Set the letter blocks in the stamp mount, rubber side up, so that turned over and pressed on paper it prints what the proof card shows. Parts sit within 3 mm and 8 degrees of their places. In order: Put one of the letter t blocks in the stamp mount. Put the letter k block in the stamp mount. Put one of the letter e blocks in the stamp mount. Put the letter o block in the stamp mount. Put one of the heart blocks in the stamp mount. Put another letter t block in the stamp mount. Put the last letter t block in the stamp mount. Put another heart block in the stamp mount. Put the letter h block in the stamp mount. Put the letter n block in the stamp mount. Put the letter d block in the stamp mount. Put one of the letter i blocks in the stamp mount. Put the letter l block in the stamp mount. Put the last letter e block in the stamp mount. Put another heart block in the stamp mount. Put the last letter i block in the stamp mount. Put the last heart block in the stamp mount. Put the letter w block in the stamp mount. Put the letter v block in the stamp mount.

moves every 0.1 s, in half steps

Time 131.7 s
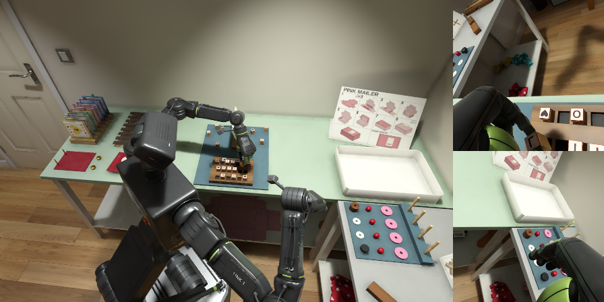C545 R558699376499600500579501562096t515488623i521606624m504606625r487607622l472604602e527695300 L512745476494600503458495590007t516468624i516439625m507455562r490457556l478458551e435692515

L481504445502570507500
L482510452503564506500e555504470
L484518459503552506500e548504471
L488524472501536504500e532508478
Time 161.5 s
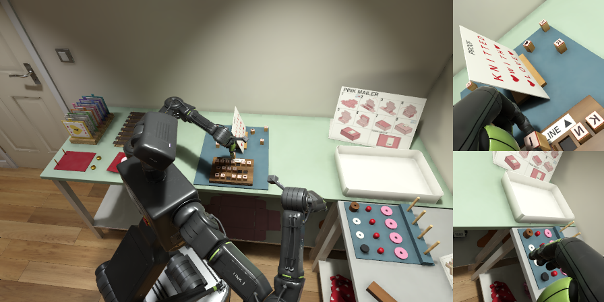C545 R558700376499600500578501562096t515488623i521606624m504606625r487607622l472604602e526694300 L502746491507599491482492402006t515468624i516439625m507455563r490457556l478458551e430691517

L545530480497478500500
L518536493
L503532500
L497516500
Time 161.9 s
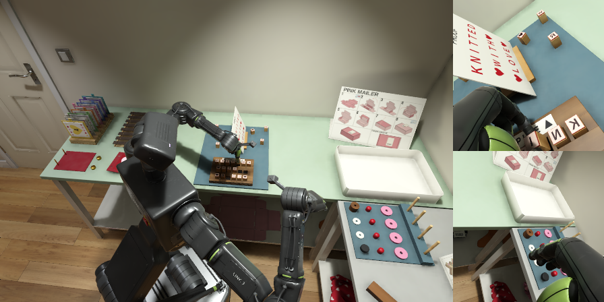C545 R558699376499600500578501562096t515488623i521606624m504606625r487607622l472604602e526694300 L507754489507599490488491401006t515468624i516439625m507455563r490457556l478458551e439695513

L497502500
hold
hold
L497498500500498500500
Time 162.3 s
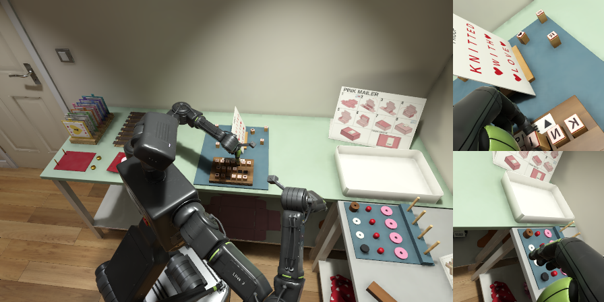C545 R558699376499600500578501562096t515488623i521606624m504606625r487607622l472604602e526694300 L507754489508599491488492401006t515468624i516439625m507455563r490457556l478458551e438696513

hold
L497502500
L497506500500498500500
L497510500
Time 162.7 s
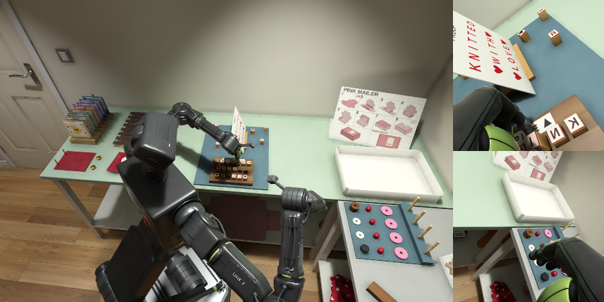C545 R558699376499600500578501562096t515488623i521606624m504606625r487607622l472604602e526694300 L507755489508599491490491401006t515468624i516439625m507455563r490457556l478458551e439696513

L497508500500498500500
L494504503t503485496
L494504503503500503500
L499504499511500508500
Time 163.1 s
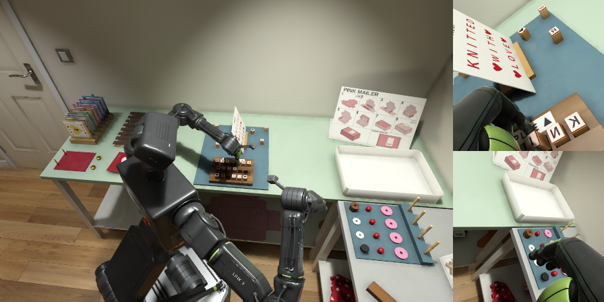C545 R558699376499600500578501562096t515488623i521606624m504606625r487607622l472604602e526694300 L506756489506600493490493401006t517468625i516439625m507455563r490457556l478458551e439697513

L503506494514500511500
L503510494511500508500
L501512499506500506500
hold
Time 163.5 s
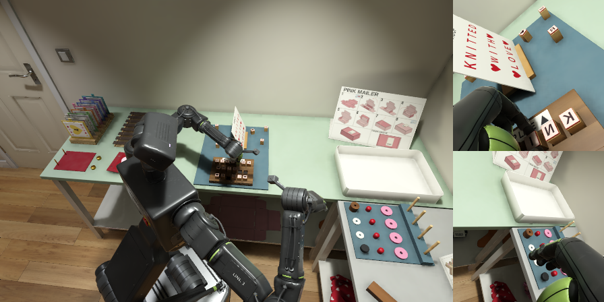C545 R558700376499600500578501562096t515488623i521606624m504606625r487607622l472604602e526694300 L507758489500600500491500400006t517468625i516439625m507455563r490457556l478458551e445698510

hold
L497498500
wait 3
Lt501485495i502513496
L496500501
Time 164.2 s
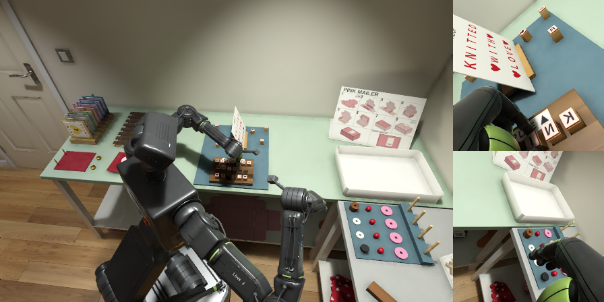C545 R558699376499600500578501562096t515488623i521606624m504606625r487607622l472604602e526694300 L507758489500600500491500400006t517468625i516438625m507455563r490457556l478458551e445698510

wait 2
Lt500486496
Lt500493498i501506498
Lt500501500i500499500
Lt500502500i500498500
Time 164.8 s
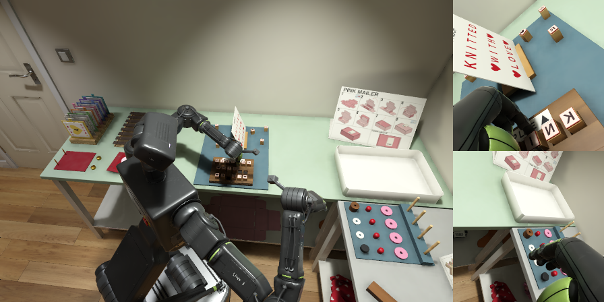C545 R558699376499600500578501562096t515488623i521606624m504606625r487607622l472604602e526694300 L507758489500600500491500400008t516469625i516437625m507455563r490457556l478458551e444698510

Lt500504500i500496500
Lt500504500i500496500
Lt500504500m500500501
Lm500501505r500501502l500500503
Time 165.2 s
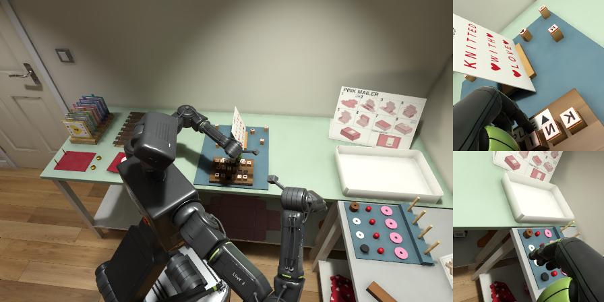C545 R558699376499600500578501562096t515488623i521606624m504606625r487607622l472604602e526694300 L507759489500600500491500400015t516474625i516433625m507455563r490457556l478458551e444698510

Lt499501500i499499500m500502507r500502506l501502505
L499482499m500502508r500502504l501503505e508472497
L500456500m500500506r500502506l501502504e510440498
L497444500503500500500m499499504r500501505l500500503e504430499
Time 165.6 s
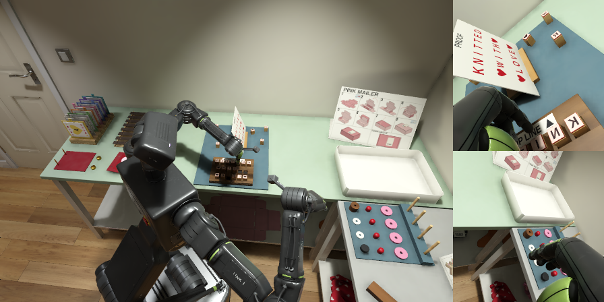C545 R558699376499600500578501562096t515488623i521606624m504606625r487607622l472604602e526694300 L507753489500600500491500400015t516474625i515432625m507457572r490459562l479461557e445692510

L496448501m499500502r500501505l500500502e503448497
L497464500m500500502r500500502l500500502e497468500
L497484500r500500501
hold
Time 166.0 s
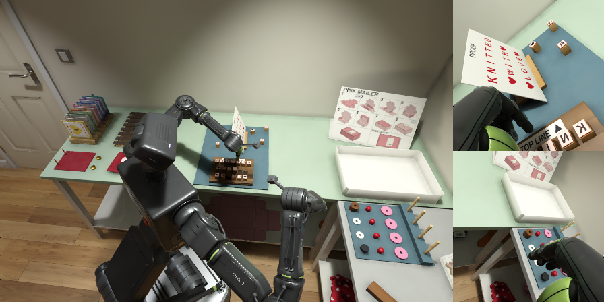C545 R558699376499600500578501562096t515488623i521606624m504606625r487607622l472604602e526694299 L507747489500600501491501400015t515474625i515432625m507457574r490460565l478461559e445684509

hold
hold
B501499494
B505495480
B510491463
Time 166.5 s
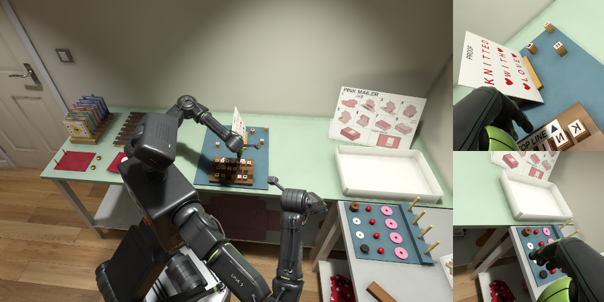C545 R558699373499600500580501560096t515488623i521606624m504606625r487607622l472604602e525694297 L510747487500600501488501401015t515474625i515432625m507457574r490460566l478461559e449684509

B514487449
B516486442
B516486441
B513488449
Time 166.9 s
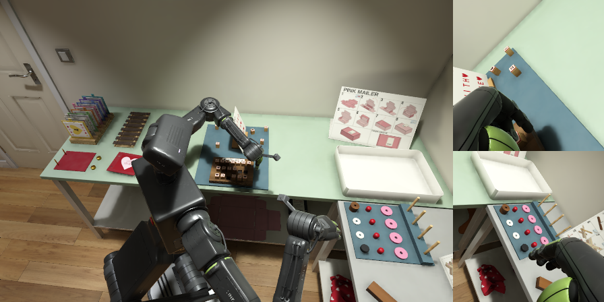C545 R562700353499600500588501548096t515488623i521606624m504606625r487607622l472604602e516694281 L531747473500600501474501403015t515474625i515432625m507457574r490460566l478461559e477684503

L494496503 B509491463
B505495482
hold
hold
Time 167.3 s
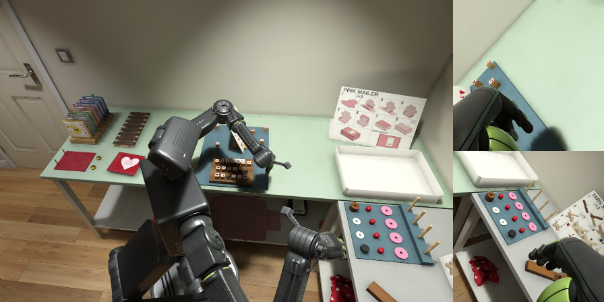C545 R562699340499600501592501539096t515488623i521606624m504606625r487607622l472604602e512694275 L543747463500600501465501406015t515474625i515432625m507457574r490460566l478461559e488684499

hold
hold
hold
hold
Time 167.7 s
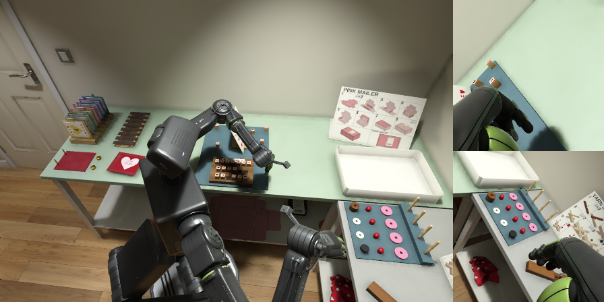C545 R562699341499600500592501540096t515488623i521606624m504606625r487607622l472604602e512694275 L542747463500600501465501406015t515474625i515432625m507457574r490460566l478461559e488684499

hold
hold
L496490521500496500500
L494482544501490501500e482476516
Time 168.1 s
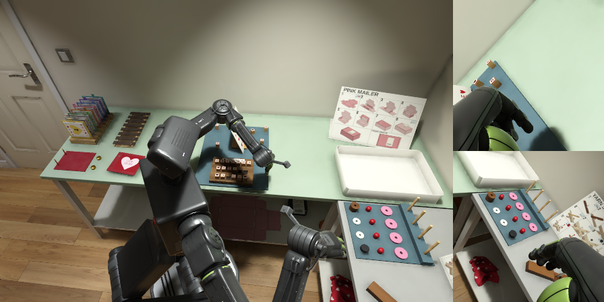C545 R562699341499600500592501540096t515488623i521606624m504606625r487607622l472604602e512694275 L542746465500600501466501406015t515474625i515432625m507457574r490460566l478461559e487684500

L490486571500484503500e471468524
L487492594500480503500e459478533
L486500609501478504500
L485504616500476506500
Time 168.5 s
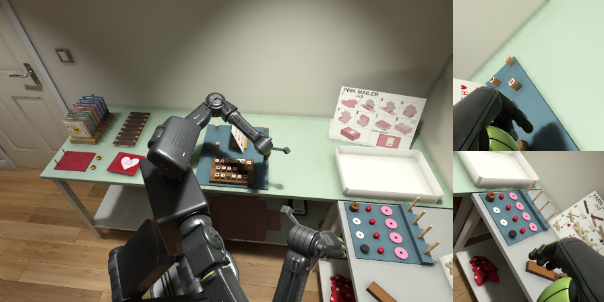C545 R562700341499600500592501540096t515488623i521606624m504606625r487607622l472604602e512694275 L540745484497600501480501402015t515474625i515432625m507457574r490460566l478461559e479679507

L485506619500474506500
L486508618501474504500e465504525
L486508618501474504500e469504520
L486506618501474504500e478506514
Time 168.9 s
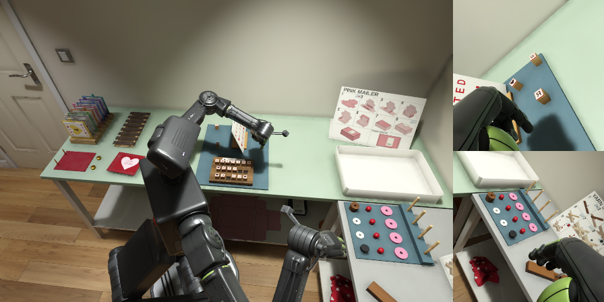C545 R562699341499600500592501540096t515488623i521606624m504606625r487607622l472604602e512694275 L538747507493600500497500400015t515474625i515432625m507457574r490460566l478461559e471681513

L485506619500474506500
L483506618499474504500
L486508612500476503500
L487508605501478504500
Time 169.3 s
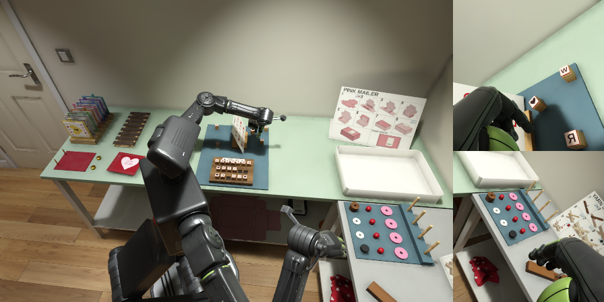C545 R562699341499600500592501540096t515488623i521606624m504606625r487607622l472604602e512694275 L534749535489599497519500402015t515474625i515432625m507457574r490460566l478461559e469684514

L489510589500480503500
L491512572500484503500
L494516550501490501500
L495516531501494501500
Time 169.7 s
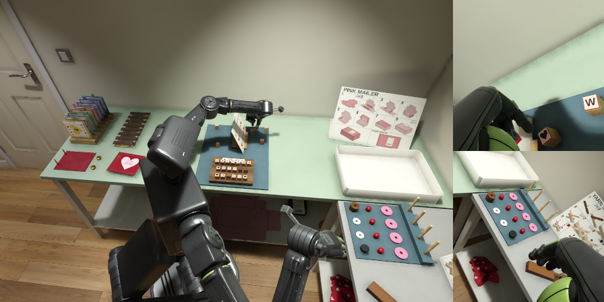C545 R562699341499600500592501540096t515488623i521606624m504606625r487607622l472604602e512694275 L532752552487599495531500405015t515474625i515432625m507457574r490460566l478461559e473688512

L497510517500496500500
hold
hold
hold
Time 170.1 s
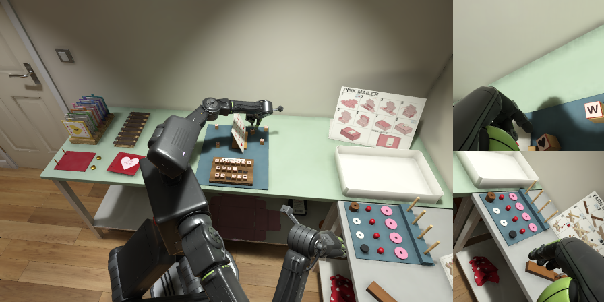C545 R562699341499600500592501540096t515488623i521606624m504606625r487607622l472604602e512694275 L532753554487599495533500405015t515474625i515432625m507457574r490460566l478461559e474690512

L496504501
L493512502
L494522500
L497526500
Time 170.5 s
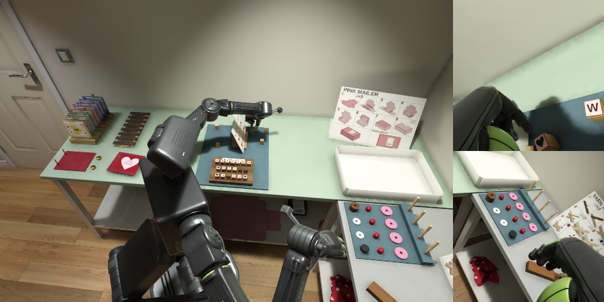C545 R562699341499600500592501540096t515488623i521606624m504606625r487607622l472604602e512694275 L531756554487599495533500405015t515474625i515432625m507457574r490460566l478461559e473691512

L497526500
L497520500
L500510500
hold
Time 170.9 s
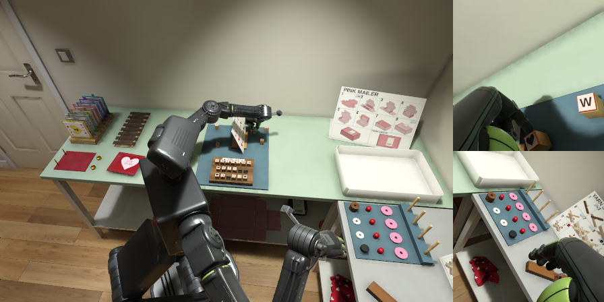C545 R562699341499600500592501540096t515488623i521606624m504606625r487607622l472604602e512694275 L531761554487599495533500406015t515474625i515432625m507457574r490460566l478461559e474694511

L497498500
hold
Lt499494500i500505500
hold
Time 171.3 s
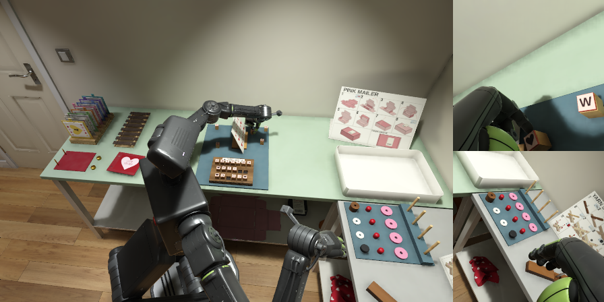C545 R562699341499600500592501540096t515488623i521606624m504606625r487607622l472604602e512694275 L531761554487599495533500405014t515473625i515433625m507457574r490460566l478461559e474694511

Lt500494500
Lt500495500i500505500
Lt500499500i500502500
Lt501494498i501507498m500500499r500500499
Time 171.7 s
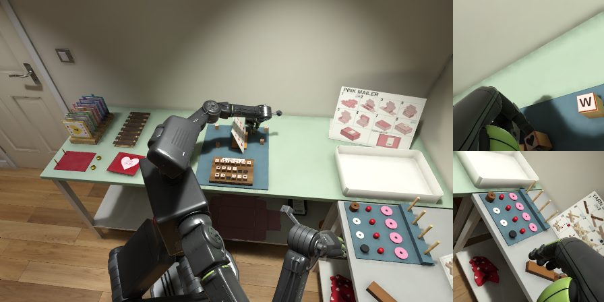C545 R562699341499600500592501540096t515488623i521606624m504606625r487607622l472604602e512694275 L531761554487599495533500405007t515469625i515436626m507457574r490460566l478461559e474694511

Lt501488496i502511496m500500497r500500497l501500497
Lt501485495i502514495
L499494499i502513496m500500497r500500497
L499474499i502514496m500500497r500500497l501500498
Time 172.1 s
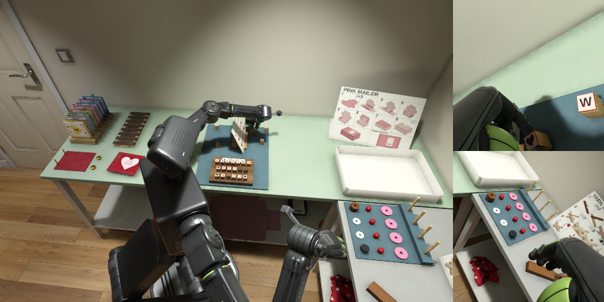C545 R562699341499600500592501540096t515488623i521606624m504606625r487607622l472604602e512694275 L531761554487599495533500405005t515468624i515438625m507457571r490460563l479461556e474693511

L499452496m500500497l500500498
L493438473500504500500m500500497r500500497l500500498e476462513
L485440444499510499500m500500497r500500497l500500498e462456522
L479456413497514497500e455462523
